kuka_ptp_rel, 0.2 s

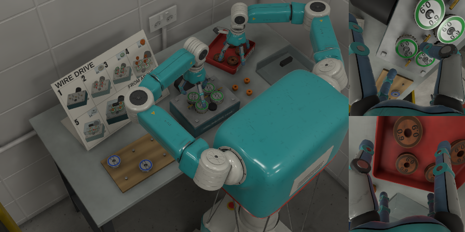R joints 71 63 -68 93 -92 84 -34, 501 -312 64, 1 0 -100, -19 -98 -1, 126, tips 0 -72 123, 70 0 126, 0 71 123, -69 0 126. L joints 91 26 -68 94 -89 94 -23, 414 6 146, 1 0 -100, -33 -94 0, 60, tips 0 36 123, 90 0 114, 0 -37 123, -96 0 109. Torso joints 408. Base. Camera -376 769 1453, 46 -38 -80, -66 -75 -1

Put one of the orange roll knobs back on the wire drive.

R: SET_thumb({thumb_x 0.0, thumb_y 1.0, thumb_z -0.2})
R: SET_index({index_x -1.8, index_y 0.0, index_z 0.3})
R: SET_middle({middle_x 0.0, middle_y -1.1, middle_z 0.2})
R: SET_ring({ring_x 1.3, ring_y 0.0, ring_z 0.3})
